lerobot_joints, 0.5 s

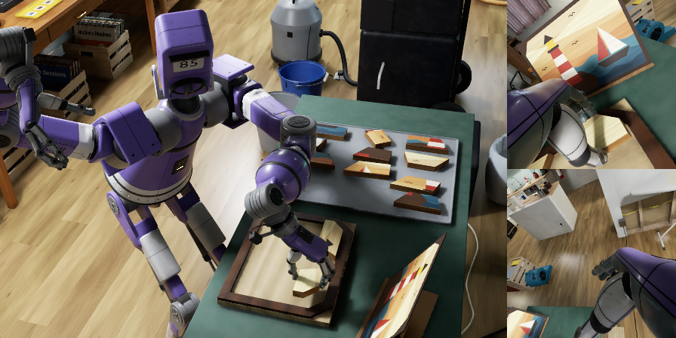R joints 70 123 16 88 117 -96 96, 326 -423 504, 62 53 -57, 40 -85 -35, 96, tips 15 -12 123, 21 106 124, 4 106 125, -13 107 122. L joints 123 -6 -87 62 52 -96 93, 624 -86 75, 1 0 -100, -88 -47 -1, 49, tips 14 -13 124, 24 -77 125, 6 -77 126, -10 -42 56. Torso joints 352. Base. Camera 1307 -862 1151, -60 54 -59, 70 72 -4
{"right_j1.pos": 70.3, "right_j2.pos": 122.9, "right_j3.pos": 16.4, "right_j4.pos": 88.3, "right_j5.pos": 117.5, "right_j6.pos": -95.8, "right_j7.pos": 96.3, "right_grip.pos": 100, "right_thumb_x.pos": 14.9, "right_thumb_y.pos": -12.0, "right_thumb_z.pos": 123.1, "right_index_x.pos": 21.1, "right_index_y.pos": 105.6, "right_index_z.pos": 124.2, "right_middle_x.pos": 3.9, "right_middle_y.pos": 106.3, "right_middle_z.pos": 125.3, "right_ring_x.pos": -12.6, "right_ring_y.pos": 106.7, "right_ring_z.pos": 121.6, "left_j1.pos": 122.9, "left_j2.pos": -5.5, "left_j3.pos": -86.8, "left_j4.pos": 62.4, "left_j5.pos": 51.8, "left_j6.pos": -96.0, "left_j7.pos": 93.0, "left_grip.pos": 51, "left_thumb_x.pos": 14.3, "left_thumb_y.pos": -12.8, "left_thumb_z.pos": 124.4, "left_index_x.pos": 23.6, "left_index_y.pos": -76.9, "left_index_z.pos": 125.2, "left_middle_x.pos": 5.9, "left_middle_y.pos": -76.6, "left_middle_z.pos": 125.6, "left_ring_x.pos": -9.8, "left_ring_y.pos": -42.5, "left_ring_z.pos": 56.2, "t1.pos": 351.9, "forward.pos": 0.0, "left.pos": 0.0, "turn_left.pos": 0.0}

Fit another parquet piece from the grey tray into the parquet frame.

{"right_j1.pos": 70.1, "right_j2.pos": 123.0, "right_j3.pos": 16.5, "right_j4.pos": 88.0, "right_j5.pos": 117.6, "right_j6.pos": -95.9, "right_j7.pos": 96.1, "right_grip.pos": 100, "right_thumb_x.pos": 14.9, "right_thumb_y.pos": -12.0, "right_thumb_z.pos": 123.1, "right_index_x.pos": 21.1, "right_index_y.pos": 105.6, "right_index_z.pos": 124.3, "right_middle_x.pos": 3.9, "right_middle_y.pos": 106.3, "right_middle_z.pos": 125.3, "right_ring_x.pos": -12.6, "right_ring_y.pos": 106.7, "right_ring_z.pos": 121.6, "left_j1.pos": 123.2, "left_j2.pos": -5.7, "left_j3.pos": -87.2, "left_j4.pos": 62.1, "left_j5.pos": 52.2, "left_j6.pos": -96.2, "left_j7.pos": 93.2, "left_grip.pos": 35, "left_thumb_x.pos": 16.2, "left_thumb_y.pos": -35.5, "left_thumb_z.pos": 120.6, "left_index_x.pos": 22.7, "left_index_y.pos": -66.4, "left_index_z.pos": 123.5, "left_middle_x.pos": 5.5, "left_middle_y.pos": -63.9, "left_middle_z.pos": 122.5, "left_ring_x.pos": -9.7, "left_ring_y.pos": -41.7, "left_ring_z.pos": 56.7, "t1.pos": 350.2, "forward.pos": -0.1, "left.pos": 0.2, "turn_left.pos": 0.0}
